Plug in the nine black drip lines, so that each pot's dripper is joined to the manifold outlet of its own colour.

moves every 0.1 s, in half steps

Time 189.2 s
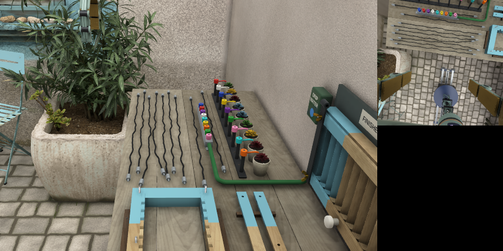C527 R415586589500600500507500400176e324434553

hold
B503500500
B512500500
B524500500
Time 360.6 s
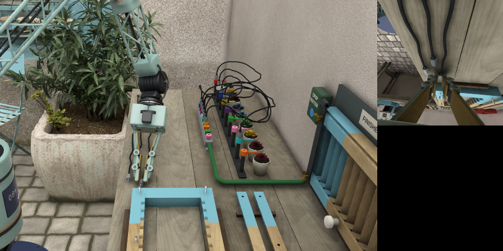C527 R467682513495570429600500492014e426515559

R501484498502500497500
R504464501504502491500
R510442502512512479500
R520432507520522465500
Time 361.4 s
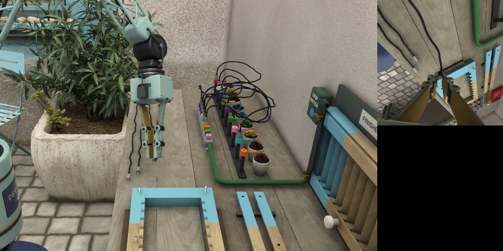C527 R479658515509587452582466453014e399494545

R568436511542550458500
R574438510543552459500
R580442508545552461500
R583444504545552463500
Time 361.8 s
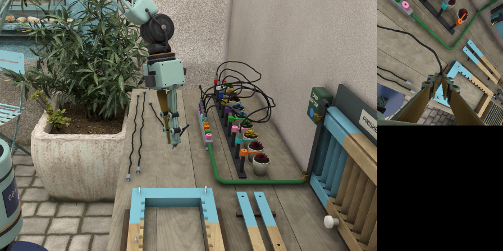C527 R494645517520595474546468417014e389488535

R584444498546554466500
R586444492546554469500
R588450483548550473500
R588452476547542475500
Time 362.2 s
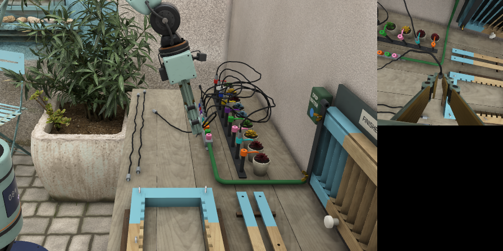C527 R512633515532595496506493400014e387487526

R585468477539524476500
R581484482531506477500
R574502489525494478500
R558518501518484481500
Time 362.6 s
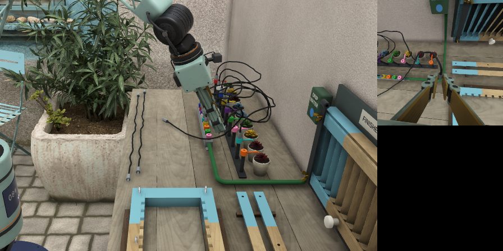C527 R528630512544589514503514401014e392490518

R543534516512478479500
R535538523508476481500
R529536525504476481500
R525538527502476480500
